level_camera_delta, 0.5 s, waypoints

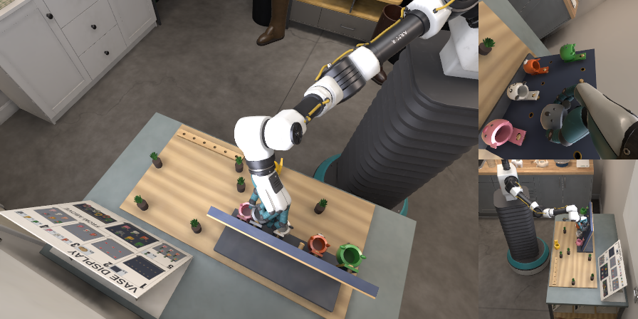R 57 672 233, -31 91 -27, 75 6 -66, 47, tips 14 12 125, 23 74 126, 6 74 125, -10 43 56, -22 41 51. Base. Camera 914, -1 86 50, 100 1 0

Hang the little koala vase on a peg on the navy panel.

R499500498500500500485t500513499i499494499m500494499r500500500l501499501 B500500500
